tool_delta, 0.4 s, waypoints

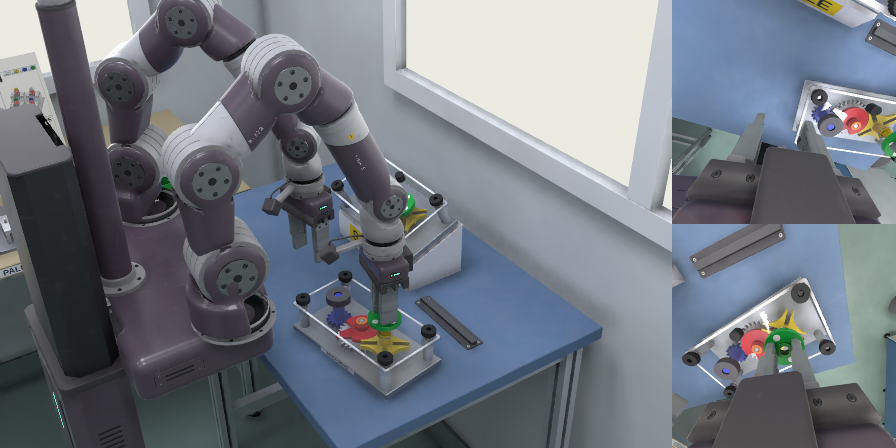R 42 884 1112, 0 100 1, 35 0 -94, 23. L -86 868 1285, 1 100 0, 64 -1 -76, 53. Base. Camera 998, -2 54 84, 100 4 0

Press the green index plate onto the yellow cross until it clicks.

R501500516499500500478 L500500500 B500500500
